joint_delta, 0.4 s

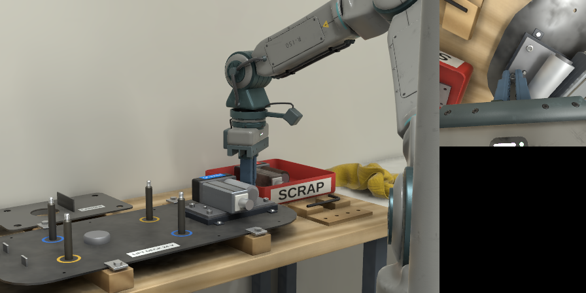R joints 42 46 53 89 141 -65 159, 614 -83 860, 0 0 -100, -65 76 0, 8. Torso joints 408. Camera -496 608 1192, 85 -48 -19, -49 -87 0

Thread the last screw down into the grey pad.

R499494495500509500528510
